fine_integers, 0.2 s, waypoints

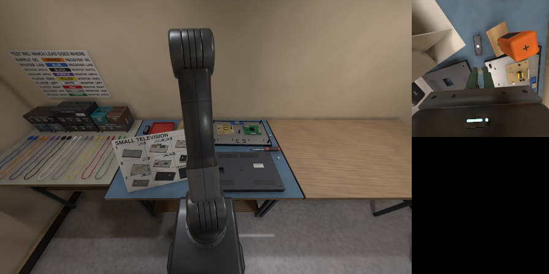R 572 15 211, 0 1 -100, 97 -23 0, 12. Base. Head 0 45. Camera -87 0 757, 71 0 -71, 0 -100 0
57214,1488,21139,-24612,-19458,-149,1215,0,0,0,10,7852

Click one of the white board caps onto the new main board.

57821,-4591,21170,-25083,-18956,-53,22,5,-4,-2,7,7852
